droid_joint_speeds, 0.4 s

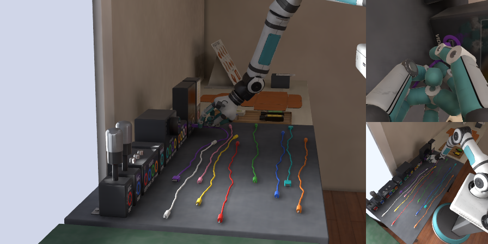R joints 36 69 87 -61 -29 102, 680 -320 35, 71 0 -71, 22 -95 22, 19, tips 0 14 124, 20 -7 149, 11 16 148, 16 -11 103, 22 8 79. Torso joints 813. Base. Camera 361 1780 519, 19 -96 -21, -98 -19 0

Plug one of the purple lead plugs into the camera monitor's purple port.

[0.00, 0.00, 0.00, 0.00, 0.00, 0.00, 0.86, 0.000, 0.000, 0.000, -0.019, 0.011, -0.006, -0.009, -0.013, -0.005, 0.000, 0.000, 0.000, 0.000, 0.000, 0.000, 0.000, 0.000, 0.000, 0.000]
